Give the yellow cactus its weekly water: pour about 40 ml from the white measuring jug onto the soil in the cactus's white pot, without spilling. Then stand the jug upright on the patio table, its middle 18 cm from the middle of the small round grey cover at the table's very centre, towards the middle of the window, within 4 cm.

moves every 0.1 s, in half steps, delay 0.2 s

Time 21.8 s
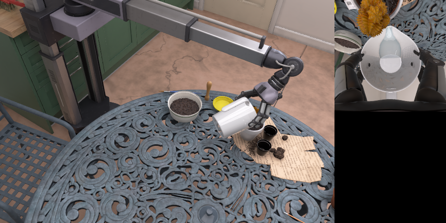C548 R580717448444580477536499407107t519437647i518561647m482560648r482440648e593668475

R492516497505500487500
R489518496506500484500
R489514496505500487500
R492510497504500489500
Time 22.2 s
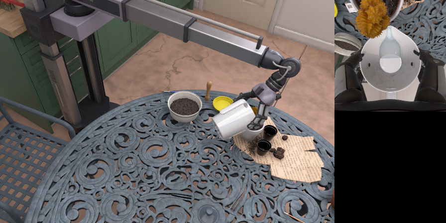C548 R580720447449584479536499407107t519437647i518561647m482560648r482440648e590668474

hold
hold
R500500500
hold
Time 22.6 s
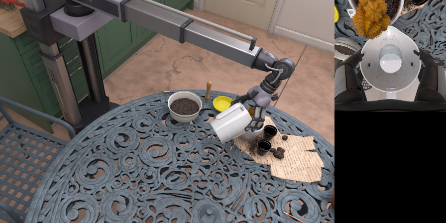C548 R578722447456588482536499407107t519437647i518561647m482560648r482440648e584668472

hold
R498504496502502495500
R494510492504506489500
R490516483507508481500
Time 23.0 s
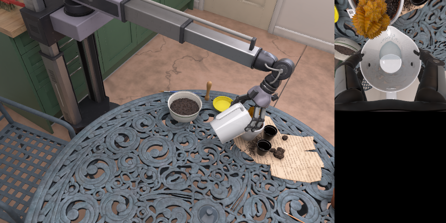C548 R578722447457588482536499407107t519437647i518561647m482560648r482440648e584668472

R491520476508510474500t500529502i501454498m501455497r501541498
R490520469510512469500
R493518466511514466500
R494514459510514465500
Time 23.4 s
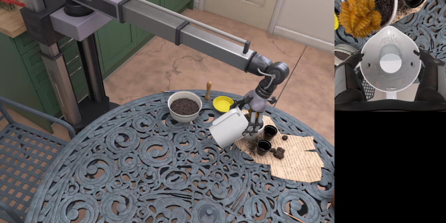C548 R577726443469594489531499405107t519437647i518561647m482560648r482440648e576668465

R495508456507514464500
R498502453507514464500
R498496448507514464500
R498492444506514464500
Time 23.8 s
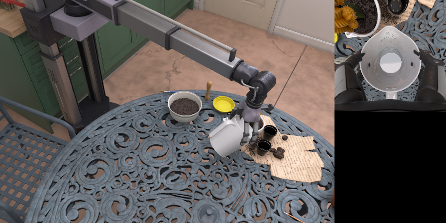C548 R577729436491600497522499402107t519438647i518561647m482560648r482440648e561668453

R497488442503514463500
R497482437503514463500
R495476432503514463500
R495472427500514462500
